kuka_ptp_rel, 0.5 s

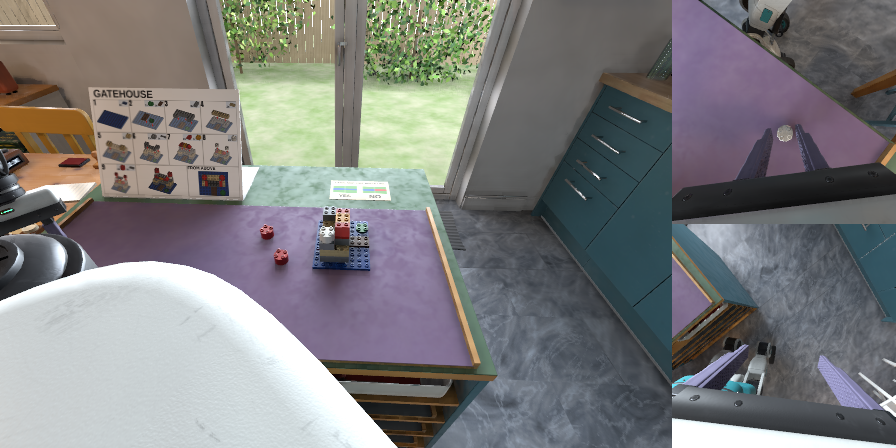R joints 134 55 -95 105 -57 112 -125, 360 -270 347, 0 0 -100, 0 -100 0, 128. L joints 90 134 -99 72 -79 95 -150, -24 682 56, 1 -27 -96, -100 -3 -1, 42. Torso joints 306. Base. Head 48 41. Camera 126 63 503, 51 56 -66, 74 -67 0

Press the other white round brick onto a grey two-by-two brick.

L: PTP_REL {A1 0.03, A2 -0.09, A3 -0.12, A4 -0.16, A5 0.02, A6 -0.07, A7 -0.08}
